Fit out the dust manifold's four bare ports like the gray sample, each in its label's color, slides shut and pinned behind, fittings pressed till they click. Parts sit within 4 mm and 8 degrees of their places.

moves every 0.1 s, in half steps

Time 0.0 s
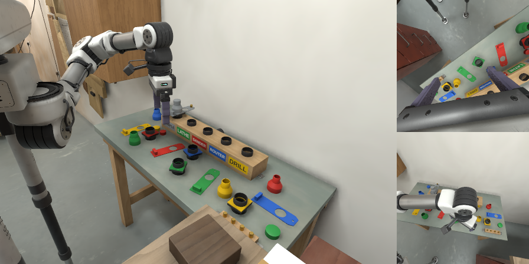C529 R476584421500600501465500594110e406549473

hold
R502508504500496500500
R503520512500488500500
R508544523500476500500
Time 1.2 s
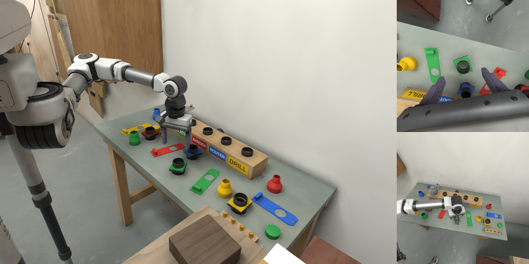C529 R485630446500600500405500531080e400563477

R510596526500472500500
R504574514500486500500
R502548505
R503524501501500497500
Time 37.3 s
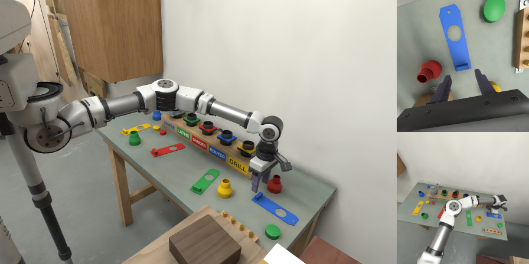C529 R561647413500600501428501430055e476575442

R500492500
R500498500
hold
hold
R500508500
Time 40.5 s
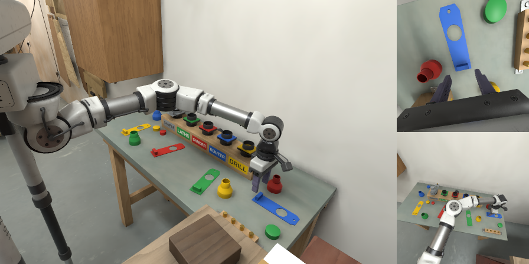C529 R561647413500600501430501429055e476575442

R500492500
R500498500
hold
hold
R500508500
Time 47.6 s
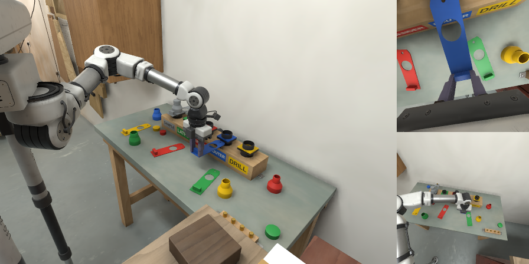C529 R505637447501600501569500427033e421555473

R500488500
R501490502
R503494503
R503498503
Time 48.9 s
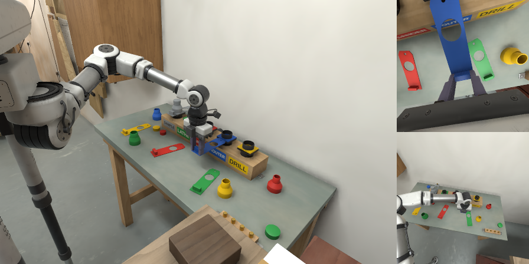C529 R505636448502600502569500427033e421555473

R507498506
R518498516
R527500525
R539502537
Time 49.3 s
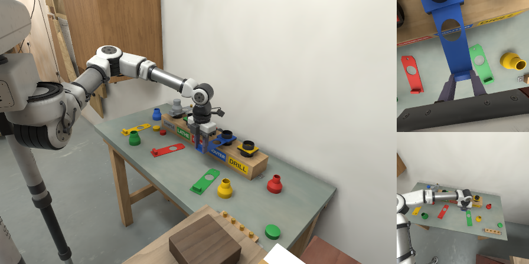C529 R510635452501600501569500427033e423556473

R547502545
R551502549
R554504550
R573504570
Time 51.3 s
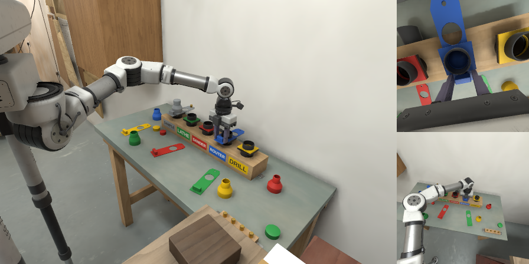C529 R530636472500600501569501427041e440564469

R500494500
R500486500
R500474500
R503466503
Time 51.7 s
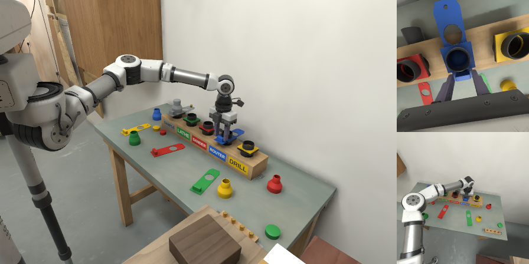C529 R530632472500600501569501427041e440562469

R516464515
R530468528
R535484533500498500500
R530500528500498500496
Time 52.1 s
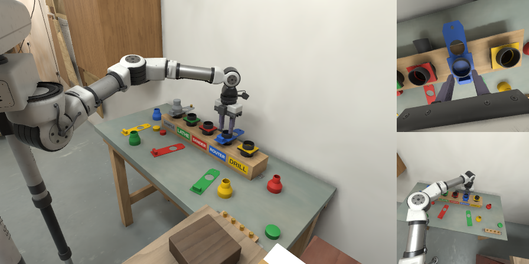C529 R536627477500600500569500428041e445562466

R516510517
R505510506
hold
hold
hold
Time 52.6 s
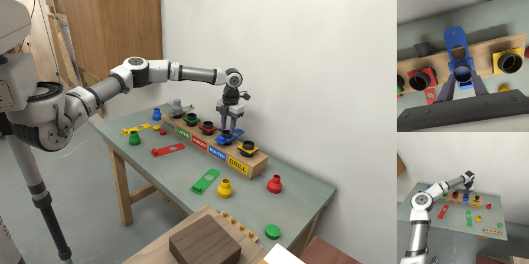C529 R537629479500600501570501428037e448563465

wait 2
R500510500
R500518500
R500526500
R502530499
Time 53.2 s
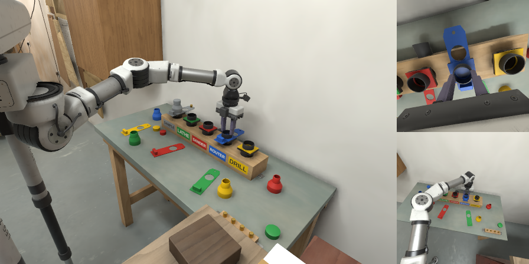C529 R537630479500600501570501428037e448564465

R502538499
R502544499499500503500
hold
R502544499
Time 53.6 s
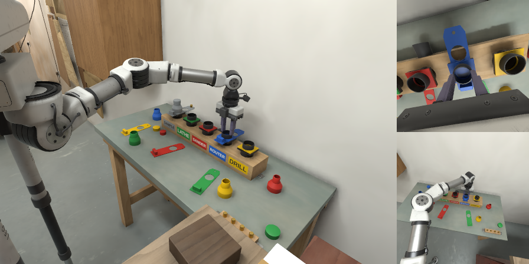C529 R537631479500600501570501428037e449565465

hold
hold
R502524499
R502508499
R502500499
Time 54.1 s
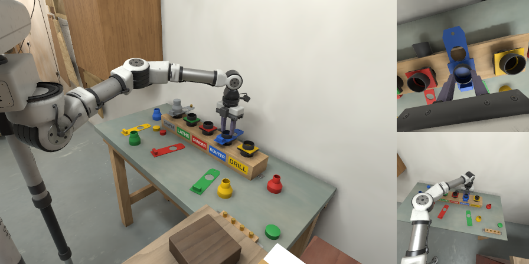C529 R537630479499600501570501428037e448564465

R502496499
R502494499
hold
hold
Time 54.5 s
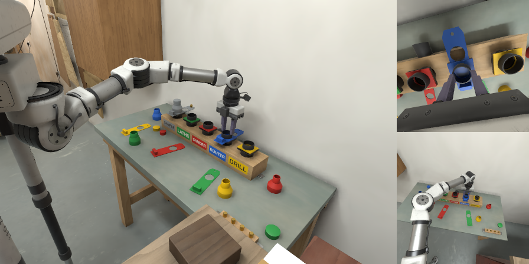C529 R537630479499600501569501428037e449564465

hold
R490496492
R475488478
R458478462
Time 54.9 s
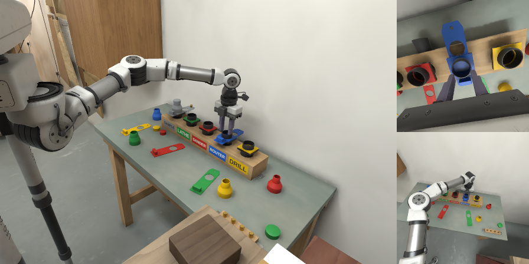C529 R534628476499600501570501428037e446562466

R450476453500500500472
R455484459
R469498470
R484506485
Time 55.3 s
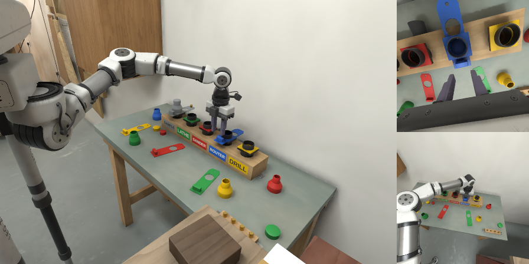C529 R526625468500600501570501428031e436557469

R496508495
R500506500
hold
hold
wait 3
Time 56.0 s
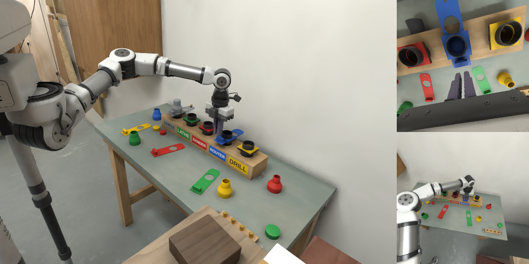C529 R526626468499600501570501428007e436557469

R500510500
R500520500
R499534498
R499542498
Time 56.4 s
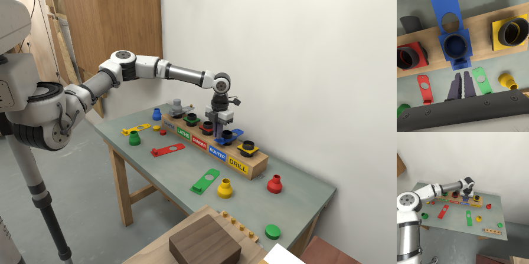C529 R526631467499600501569501428007e436559470

R500536500
R501524502
R504512505
R509504509
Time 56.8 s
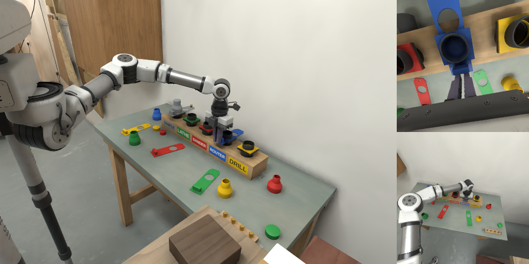C529 R526636468499600501569501428007e437562470

R511500510
R511500510
hold
hold
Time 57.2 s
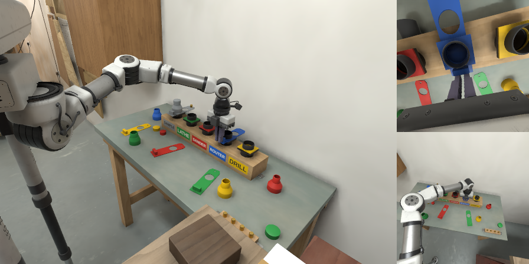C529 R528636470499600501569501428007e439563469

hold
R499498498
R496494495
R496484495
R497474497
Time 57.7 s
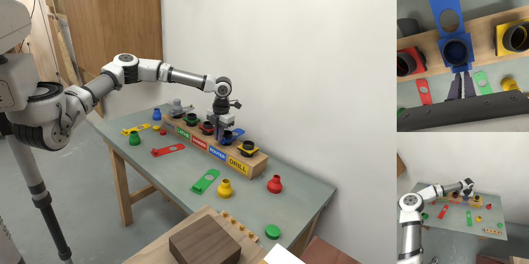C529 R527634469499600501569501428007e438562470

R497472499
R499480498
R500490500
hold
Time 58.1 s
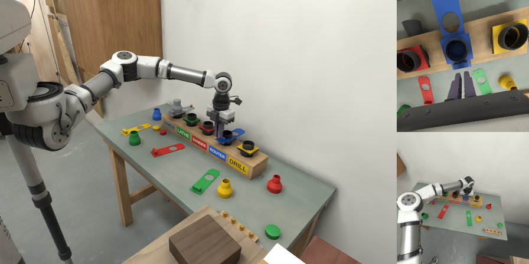C529 R527630469499600501569501428007e437559469

hold
hold
R494504487500498500540
R489508472500496500540
R478514446500494500540
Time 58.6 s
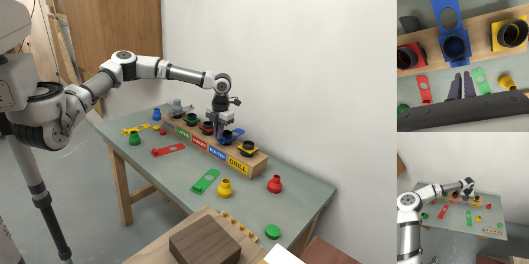C529 R526631466500600501571501429007e436559470

R465520424500490500540e477498508
R456524404500486500536e476492506
R452526390498484501500e486488502
R450526384498484501500
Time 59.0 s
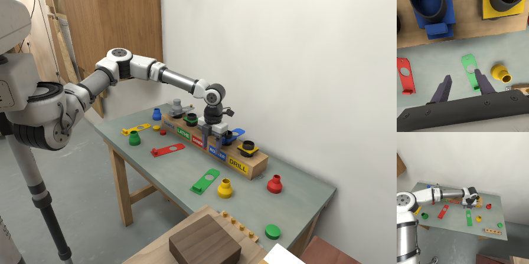C529 R518636447500600501577501436055e432557471

R450526384500486500500
R455526395500486500500
R462526412498488501500
R474526437498492501500
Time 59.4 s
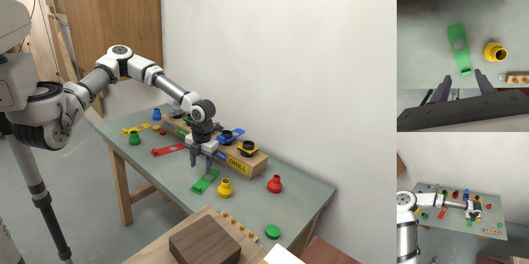C529 R508641424500600501583500444055e434555469

R484522461498494501500
R492516482
R498510495
hold
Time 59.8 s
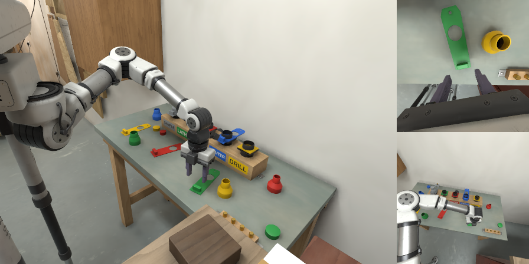C529 R506645419500600501584500446055e436556469

hold
hold
R500508500
R500518500
R500532500502500499500
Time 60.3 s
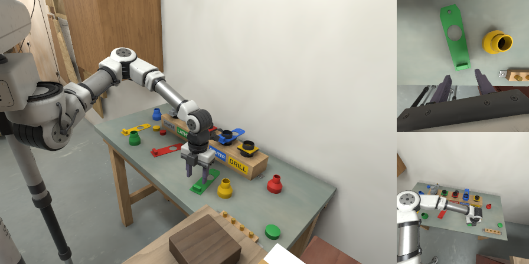C529 R506647419500600501584500446055e437557469

R500544500
R500550500
R500550500
R500538500
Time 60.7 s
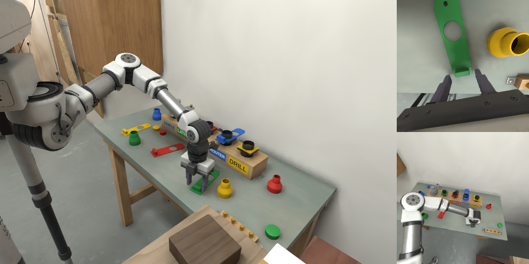C529 R506657419500600501584500446055e440562469

R500524500
R500510500
hold
hold
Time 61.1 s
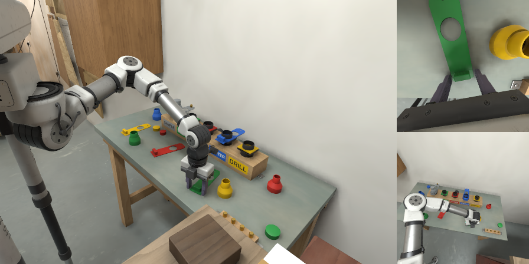C529 R506660419500600501584500446055e440564469

R500500500500502500466
hold
R500500500500500500500
hold
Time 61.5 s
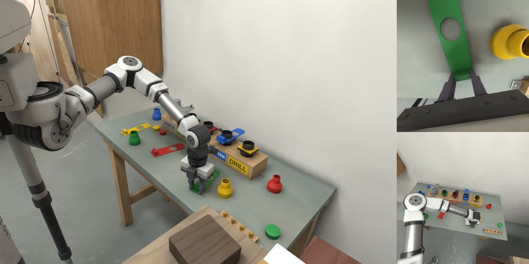C529 R506660419500600501584500446033e440564469

hold
hold
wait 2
R492492510
R479482527500502500500
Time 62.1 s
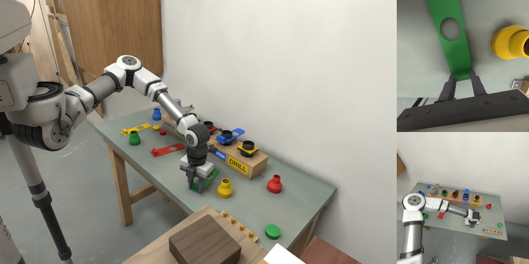C529 R505659421500600501584500446033e439563469

R460466551500506500500
R442452575500510500500
R425444596500512500500
R416442606500512500500e358462512
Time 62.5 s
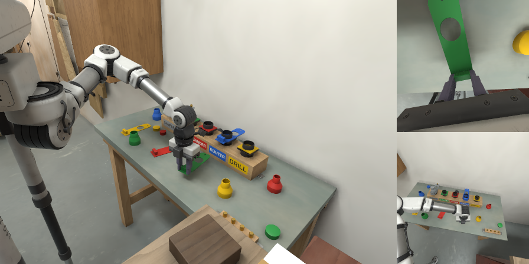C529 R491649438501600501580500439033e420555474

R414442610501512502500e351500511
R412444610501512502500e355508500
R413450612499512503500
R414458611501512502500
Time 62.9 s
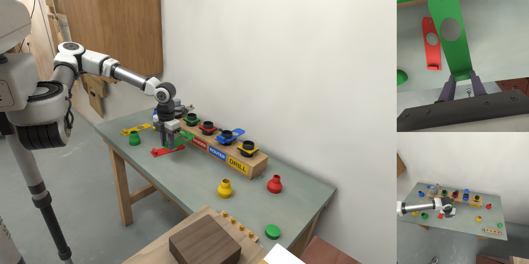C529 R472637462500600501574501433033e389554473

R420474604500512500500
R428490597500512500500
R450500578500508500500
R475504560501506502500
